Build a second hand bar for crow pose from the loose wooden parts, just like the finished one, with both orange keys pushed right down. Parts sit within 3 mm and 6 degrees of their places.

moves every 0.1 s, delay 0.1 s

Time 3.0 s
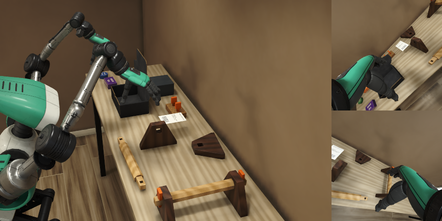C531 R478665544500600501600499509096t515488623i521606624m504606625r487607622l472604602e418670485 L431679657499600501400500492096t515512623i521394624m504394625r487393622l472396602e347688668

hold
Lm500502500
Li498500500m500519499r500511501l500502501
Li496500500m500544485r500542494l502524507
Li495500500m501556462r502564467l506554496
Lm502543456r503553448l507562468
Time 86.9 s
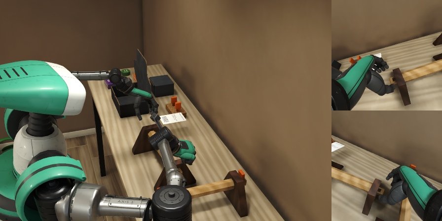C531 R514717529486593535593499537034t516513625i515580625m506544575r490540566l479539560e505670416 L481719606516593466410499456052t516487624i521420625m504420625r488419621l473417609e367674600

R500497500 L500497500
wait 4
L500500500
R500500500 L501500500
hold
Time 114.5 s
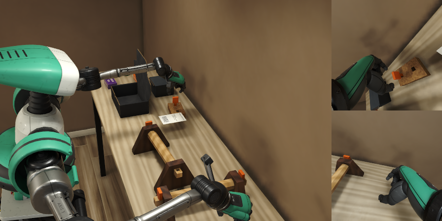C531 R551711456498593538600500507034t516513625i515580625m506544575r490540566l479539560e454672393 L513730681486591538405498468029t515484624i515423625m506457575r490460566l479460559e417686627

L499501501501500500500
L500500500
hold
hold
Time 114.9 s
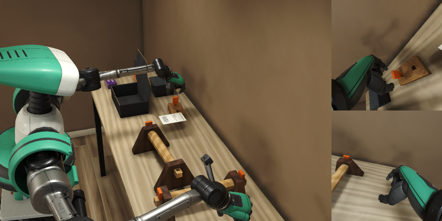C531 R551711456498593538600500507034t516513625i515580625m506544575r490540566l479539560e454672393 L512732682486591539405499468029t515484624i515423625m506457575r490460566l479460559e417686627

L501500500501504500500
L502503501502508500500
L501509501502509500500
L501515501502508500500
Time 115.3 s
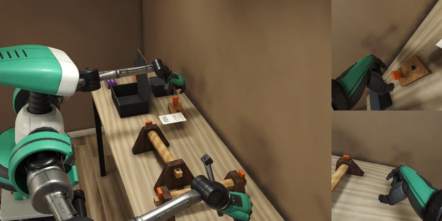C531 R551711456498593538600500507034t516513625i515580625m506544575r490540566l479539560e454672393 L513733682489590542403499477029t515484624i515423625m506457575r490460566l479460559e416687627

L500516501501505500500
L500513501
L500507500
L500502500
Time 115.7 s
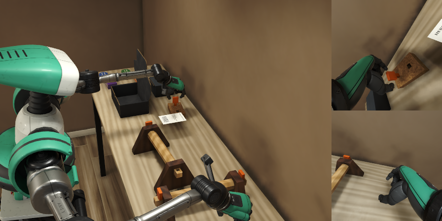C531 R551711456498593538600500507034t516513625i515580625m506544575r490540566l479539560e454672393 L513739683491590543402499482029t515484624i515423625m506457575r490460566l479460559e416689627

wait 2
Lt500497500i500503500
Lt500495500i500505500
hold
Lt500496500i500505500
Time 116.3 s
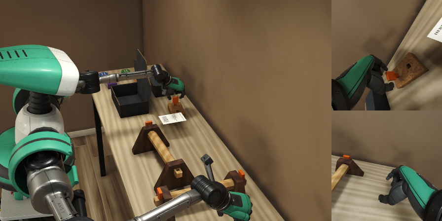C531 R551711456498593538600500507034t516513625i515580625m506544575r490540566l479539560e454672393 L514739683491590543402499481024t515481624i515426625m506457575r490460566l479460559e416689627

Lt500496500i500505500
Lt500496500i500505500
Lt500496500i500505500
Lt500496500i500505500
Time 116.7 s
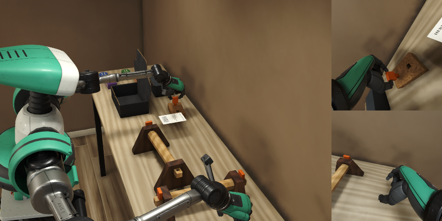C531 R551711456498593538600500507034t516513625i515580625m506544575r490540566l479539560e454672393 L514739683491590543402499481017t515476624i515432625m507457575r490460566l479460559e416689627

Lt500496500i500503500
Lt500496499i501505499m500500499r500500499
Lt501491497i502510497m500500497r500500497l500500498
Lt501486496i502515495
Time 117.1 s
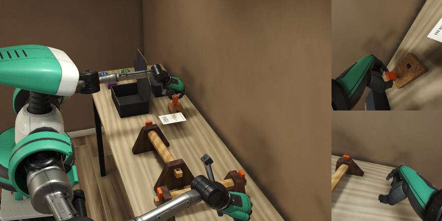C531 R551711456498593538600500507034t516513625i515580625m506544575r490540566l479539560e454672393 L514739683491590543402499481015t515475625i515433626m507457574r490460566l479460559e416689627

L500499500i502513496m500500497r500500497l501500497
L500495500t501485497i502513497m500500497r500500497
L500489499m500500497l501499498
L500484499m500500497r500500497l500500498
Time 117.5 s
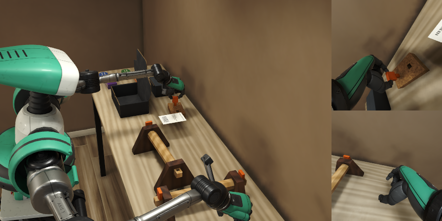C531 R551711456498593538600500507034t516513625i515580625m506544575r490540566l479539560e454672393 L514738683491590544402499481013t515474624i516434625m507457570r490460562l479460556e416689627

L500481499
L500477497t501487497i501515496m500500497r500500497l500500498e498489503
L501474495
L501479495m500500497r500499497l500499498
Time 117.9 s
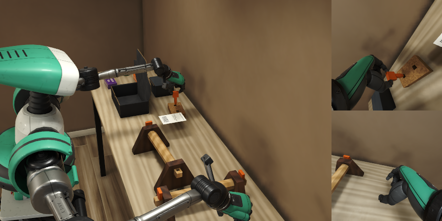C531 R551711456498593538600500507034t516513625i515580625m506544575r490540566l479539560e454672393 L514729682491589544402499481013t515474624i515434626m507457567r490460559l479460554e415686628

L501487496
L501493498i502514496m500499498l500499498
hold
Lm500499498r500499499l500499499
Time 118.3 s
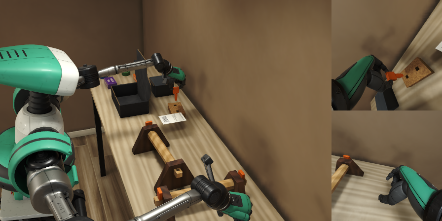C531 R551711456498593538600500507034t516513625i515580625m506544575r490540566l479539560e454672393 L514724680491590544402499481014t515474624i515434626m507456564r490459557l478459552e415683628

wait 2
L499496493r499498499
L499492484
L499486471500499500500
L499481460501498500500
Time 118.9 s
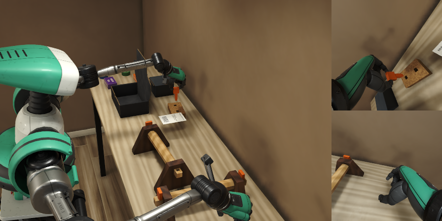C531 R551711456498593538600500507034t516513625i515580625m506544575r490540566l479539560e454672393 L514722677491590544402499481014t515474624i515434626m507455563r490457556l478458551e414683629

L499479452501498501500
L499480449500498501500
L500482446500498501500e503494500
L499485445500498501500
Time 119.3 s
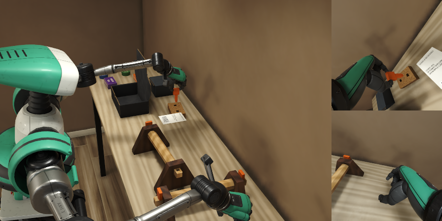C531 R551711456498593538600500507034t516513625i515580625m506544575r490540566l479539560e454672393 L514714657490589544402500479014t515474624i515434626m507455563r489457556l478458551e411682630

L499488445500498501500
L500490444500498501500
L499493443500498501500
L499495443500498501500
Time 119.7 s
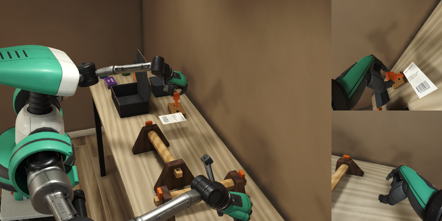C531 R551711456498593538600500507034t516513625i515580625m506544575r490540566l479539560e454673393 L514708634489589545403500476014t515474624i515434626m507455563r489457556l478458551e415681629

L500495443500498501500e523498487
L500496443500498501500e526497484
L499495444501498501500e528498482
L499496444501498501500e529499479
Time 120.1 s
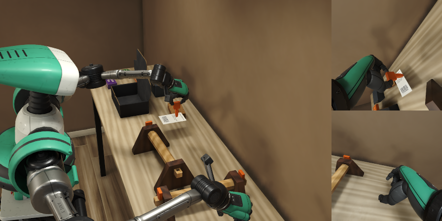C531 R551711456498593538600500507034t516513625i515580625m506544575r490540566l479539560e454672393 L513706606487588545404499473014t515474624i515434626m507455563r489457556l478458551e427681622

L499495444500498501500
L499495444500498501500
L499496444e530496469
L499495443501498501500e528485469
